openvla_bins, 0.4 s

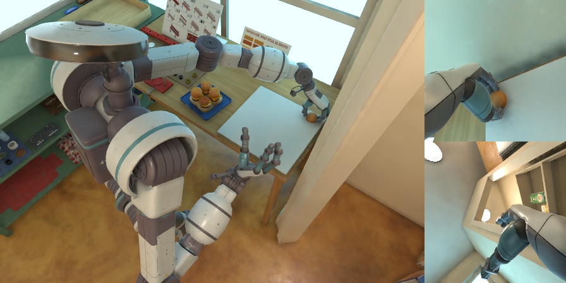R 148 -6 895, 11 -92 -37, 51 37 -78, 119, tips 21 -14 152, 30 130 154, 6 130 154. L 507 -128 1407, 4 55 83, -88 -37 29, 47, tips 21 -23 153, 34 -90 155, 9 -90 155. Base. Camera 1998, -5 -55 -83

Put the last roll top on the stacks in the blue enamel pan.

128 128 128 128 128 128 255 128 128 128 128 128 128 128 128 128 128 128 128 128 128 128 85 128 127 127 128 130 127 128 129 127 128 128 128
